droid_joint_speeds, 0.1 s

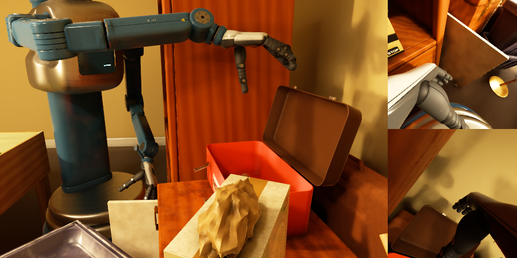R joints 83 10 -82 74 46 -39 34, 923 217 967, 39 23 -89, 64 63 44, 136, tips 21 -16 175, 30 149 177, 6 149 178, -18 149 173, -40 147 146. L joints -29 15 -21 102 30 -37 40, 316 27 354, -18 -73 -66, -89 -16 42, 136, tips 22 15 175, 30 -149 177, 6 -149 178, -18 -150 173, -40 -147 146. Torso joints 255. Camera 1435 -629 1071, -69 67 -28, 70 71 -3

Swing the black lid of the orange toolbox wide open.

[0.01, 0.15, -0.02, 0.26, -0.07, -0.06, 0.14, 0.00, 0.000, 0.000, 0.000, 0.000, 0.000, 0.000, 0.000, 0.000, 0.000, 0.000, 0.000, 0.000, 0.000, 0.000, 0.000, 0.00, 0.00, 0.00, 0.01, 0.00, -0.01, 0.00, 0.00, 0.000, 0.000, 0.000, 0.000, 0.000, 0.000, 0.000, 0.000, 0.000, 0.000, 0.000, 0.000, 0.000, 0.000, 0.000, -0.003]
